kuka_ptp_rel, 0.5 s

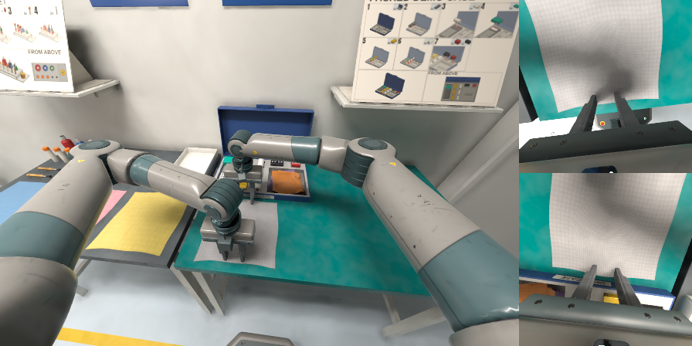R joints 86 0 -94 79 -93 86 78, 599 115 14, -1 0 -100, -1 100 0, 42. L joints 83 32 -95 140 80 -89 109, 375 113 14, 0 0 -100, 1 -100 0, 42. Torso joints 599. Base. Head 6 40. Camera 140 10 554, 76 8 -65, 11 -99 0

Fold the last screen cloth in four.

R: PTP_REL {A1 0.02, A2 -0.03, A3 0.01, A4 -0.10, A5 0.03, A6 0.04, A7 -0.08}
R: GRIP(36.2)
L: PTP_REL {A1 -0.16, A2 0.05, A3 -0.08, A4 -0.07, A5 -0.25, A6 0.08, A7 -0.09}
L: GRIP(36.3)
